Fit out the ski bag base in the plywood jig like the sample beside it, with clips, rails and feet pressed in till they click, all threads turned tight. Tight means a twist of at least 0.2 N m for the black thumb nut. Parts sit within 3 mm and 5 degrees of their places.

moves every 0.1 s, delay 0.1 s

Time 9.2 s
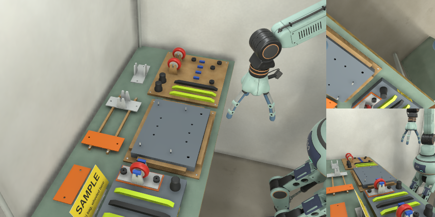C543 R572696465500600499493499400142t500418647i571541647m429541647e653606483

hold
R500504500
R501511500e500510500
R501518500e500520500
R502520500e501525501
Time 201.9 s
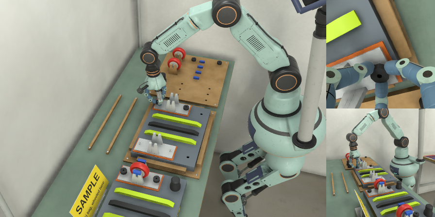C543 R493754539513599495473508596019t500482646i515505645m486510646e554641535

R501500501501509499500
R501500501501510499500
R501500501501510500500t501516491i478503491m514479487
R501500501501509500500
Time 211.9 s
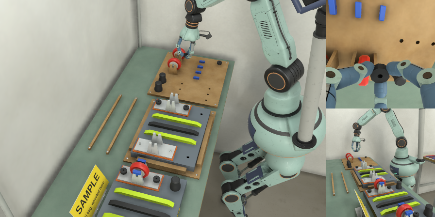C543 R525733600488599492443487419019t500482646i514509646m485508646e582624552

R477496446499469500500
R477498446499469500500i482488489
R477498446499469500500
R477499446499469500500
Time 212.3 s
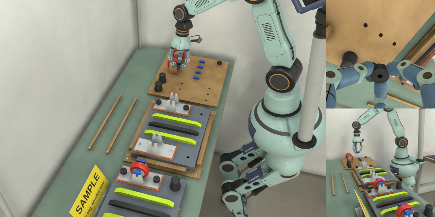C543 R515731576494599488486487402019t500482646i514509646m485508646e581623544

R477500446499470500500
R477501446499470501500
R476502445499469501500
R477503444499469500500
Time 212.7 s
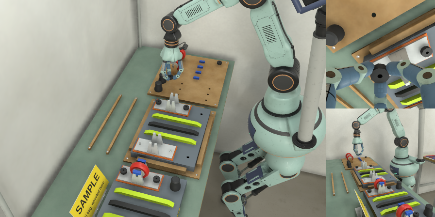C543 R505731552500599486531487406019t500482646i515509646m485508646e576624538

R477504445499471500500
R477505446500472500500
R476506445500471500500
R477506445499472500500
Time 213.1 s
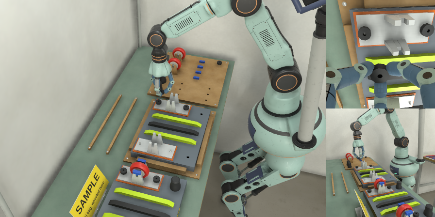C543 R495733527507599488570487430019t500482646i515509646m485508646e567629531

R477507445499473501500
R477509445499473501500
R478511445499473500500
R478513445499475500500
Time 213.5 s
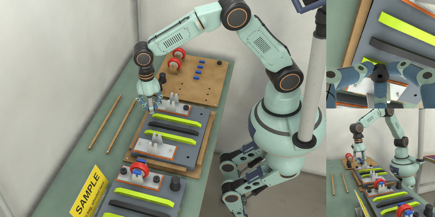C543 R485736503511599491593487466019t500482646i515508646m485508646e556638521

R478515448499477501500
R483517459499481501500
R489516473499488500500i483487489m518487488
R494511487500494500500
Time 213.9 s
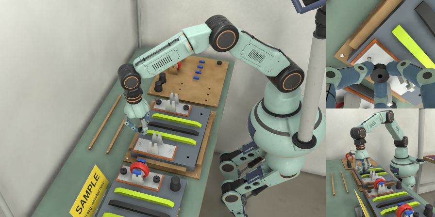C543 R477742481514599495599486500019t500482646i515508646m485508646e546652510

R498507496
R500509500499500501500
R500513501
R500509501
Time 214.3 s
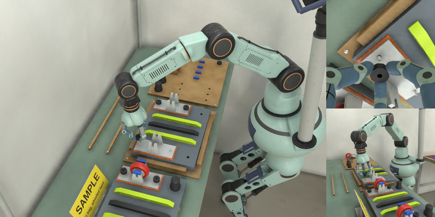C543 R475747478514599496599487506019t500481646i515508646m486508646e544656507

R500503500
hold
hold
R501501500500500501500
R503502500500499504500m517487489
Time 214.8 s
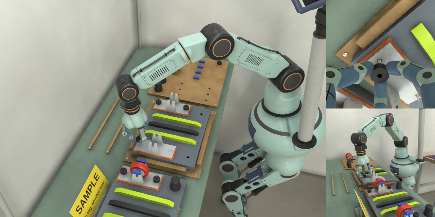C543 R475749478513599495599487505019t500481646i515508646m486508646e544657507

R503503500500499504500
R502504500
R500505500
R500505500
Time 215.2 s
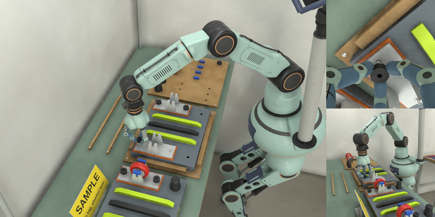C543 R476750478509599495599491506019t500481646i515508646m485508646e545654508

R500504500
R500504500
R500505500
hold
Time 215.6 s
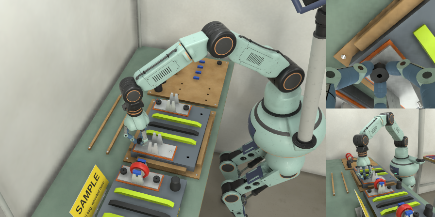C543 R476752478509599495599491506019t500481646i515508646m485508646e545655507

R501502500
hold
hold
R500500499502517499500
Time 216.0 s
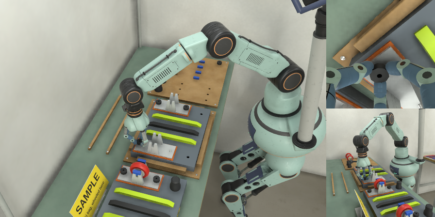C543 R476753478509599495599491506019t500481646i515507646m485508646e545655507

R500500499504535499500
R500501499504547498500t500517491i482489489m516487489
R500501499505553498500
R499500500505557498500
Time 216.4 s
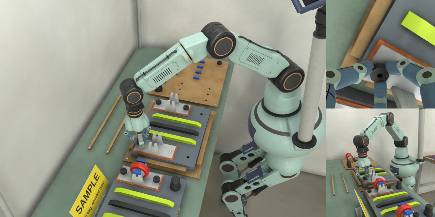C543 R476753477509599496592490463019t500481646i515507646m486508646e545656507

R499500500505558498500
R499500500505557497500
R499500500505558497500
R499500501506557497500m515486490
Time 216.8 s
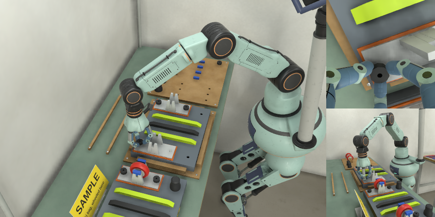C543 R476753477509599495531493405019t500481646i515507646m486508646e544656507

R499500501506557497500
R500500501505558497500
R500500501505558498500
R500500501506557498500m514486491
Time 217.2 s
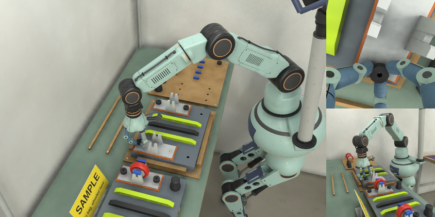C543 R475753477509599495448501415019t500481646i516507646m486508645e544657507

R500500501506557497500
R501500502505557497500
R501500502505557498500
R501500501505557498500
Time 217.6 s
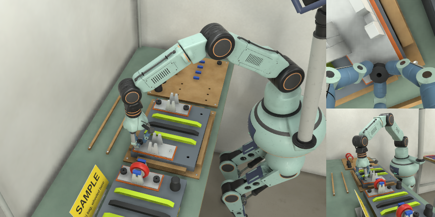C543 R475753478509599495402508485019t500481646i516507646m486507645e544656507

R502500501505558497500t501518491m513487491
R502500501505558497500
R502500501505556497500
R502500500505557497500
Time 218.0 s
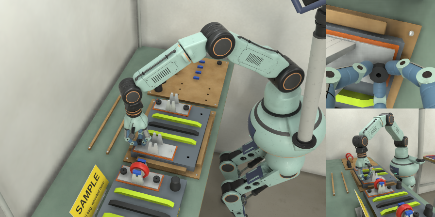C543 R475753478509599495425510565019t500480647i515507646m486507645e544656508

R502500500505558498500
R502500500506558498500i483490490
R502500499506558497500
R502500499505558497500
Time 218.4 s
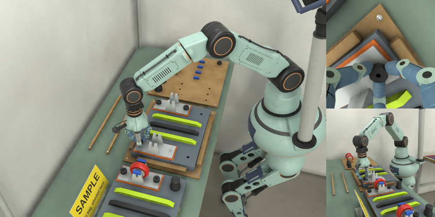C543 R476753478509600496501504600019t500480647i515507645m485506646e545655508

R501500499505556498500
R501500499505548498500
R501500499503536499500
R500500499502521499500
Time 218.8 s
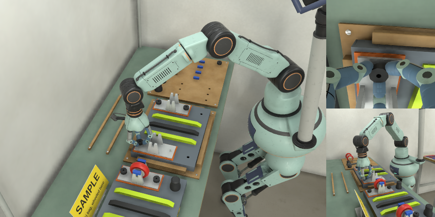C543 R476753478509599496573496568019t500480647i514507645m485507646e545656507

R500500499501507499500
hold
hold
Rt500514493i488491493m511490493
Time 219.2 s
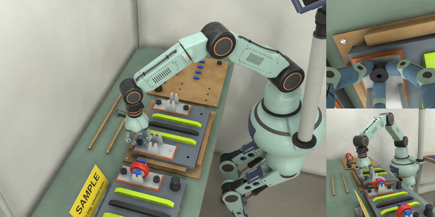C543 R476753478509599496585494553019t500481646i514508645m485507646e545656507

Rt500505498i496497498m504496498
Rt500499500i501500500m499500500
Rt500497500i502501500m497501500
Rt500496500i503502500m497502500
hold
Rt500499500
Ri502501500m498502500
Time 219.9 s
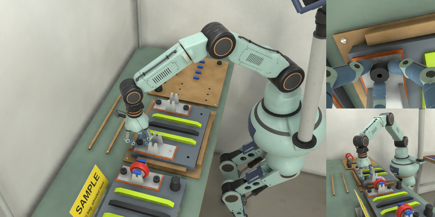C543 R476753478509599496584494553028t500476647i518510646m481509646e545656507

R500500501499498501500i502501500
R500500501498484501500i502501500m498502500
R500500500497467500500i501501501
R499500500495454500500
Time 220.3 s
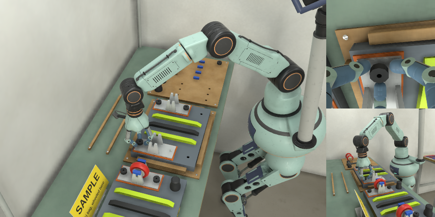C543 R476753478509599495574496567031t500476647i520511646m479511646e545655507

R498500500494446500500
R499500500493443500500
R499500499493442501500
R499500499493442501500
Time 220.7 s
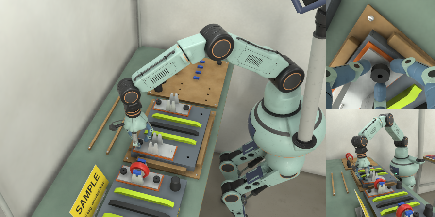C543 R476753478512599495503505600032t500476647i521512647m479512646e543658507

R500500500492443501500
R500500500492443501500
R500500500492443502500
R500500499492443502500
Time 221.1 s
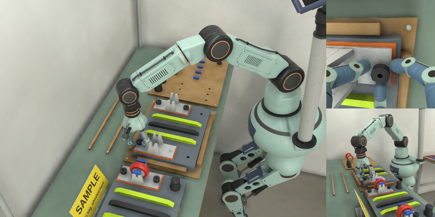C543 R475753478514599495426514566032t500476647i521512647m479512646e543659507

R500500500492442502500
R500500500492443502500
R500500500492444503500
R500500500492442503500
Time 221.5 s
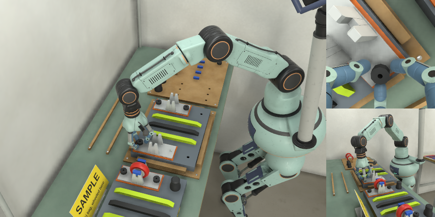C543 R475753478514599495402513485032t500476647i521512647m479512646e543659507

R501499500493443502500
R500500500493443502500
R500500500492443502500
R500500500492443502500
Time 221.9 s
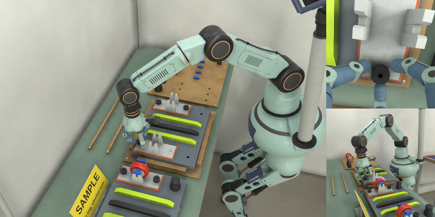C543 R476753478514599496447504415032t500476647i521512647m479512646e543659507

R500500500492442503500
R500500500493442503500
R500500500493444502500
R500500500492442502500
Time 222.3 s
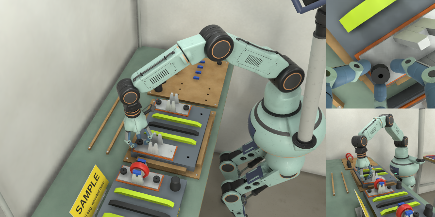C543 R476753478513599496531492405032t500476647i521512647m479512646e543658507

R500500500492442502500
R500499500492443503500
R500500500493444503500
R500500500494452502500
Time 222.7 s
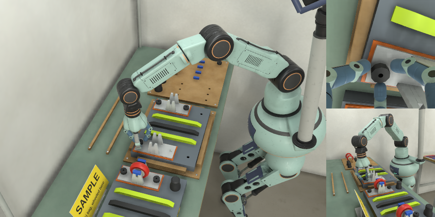C543 R476753478513599495592487463032t500476647i521512647m479512646e543658507

R500500500495464501500
R500500500497479501500
hold
R500500500
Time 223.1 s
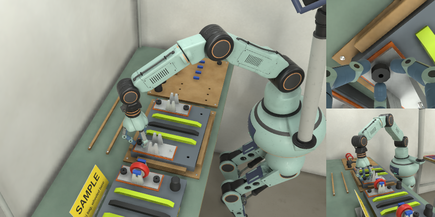C543 R476753478512599495599488508032t500476647i521512647m479512646e543658507

hold
Rt500505500i495498500m504498500
hold
Rt500505500i495497500m504498500
Rt500501500i495497500m504498500
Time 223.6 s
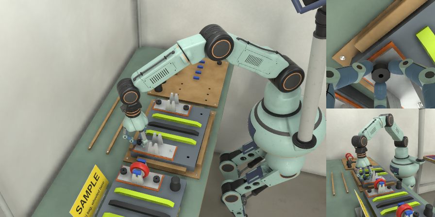C543 R475753478512599495599488508025t500480647i517510647m482510647e543658507

Rt500499500i499499499m504498500
Rt500501500i498498499m501500500
Rt500508497i490494495m508496496
Rt500513494i484491491m513493492
R500500500500503499500t500513494i483491491m514492492
R500500500502517499500
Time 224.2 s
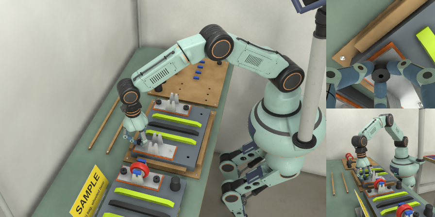C543 R475753478513599495599488507020t500482646i516509647m485508646e543658507

R500500500504533499500
R500500500506545498500
R500500500507554497500
R500500500507557498500t500513494i482491490m515490491
